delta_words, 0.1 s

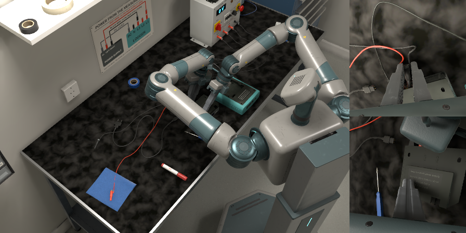R 111 1441 1229, -44 85 -28, 57 51 65, 0. L 42 1479 1329, -26 95 -16, 83 30 48, 15. Base. Camera 1501, -2 77 63, 100 3 0

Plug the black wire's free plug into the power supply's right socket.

R left 1 down 11 tipaway 0 L right 3 down 1 away 1 tipaway 0 close 15 B500500500
